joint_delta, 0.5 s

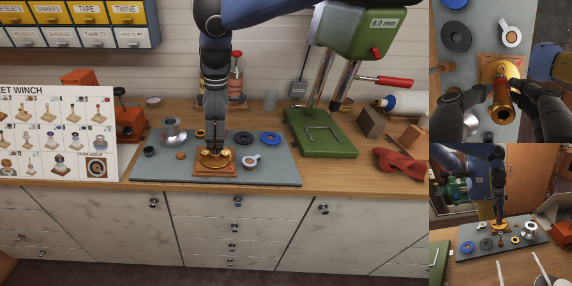R joints 128 13 -112 113 -64 30 3, 621 77 115, -2 0 -100, -99 -10 2, 29, tips 0 -26 176, 15 25 178, -15 25 178. Torso joints 549. Camera 140 10 499, 77 11 -63, 14 -99 0

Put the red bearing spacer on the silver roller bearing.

R501500501499499502499507t500496500i500504500m500504500
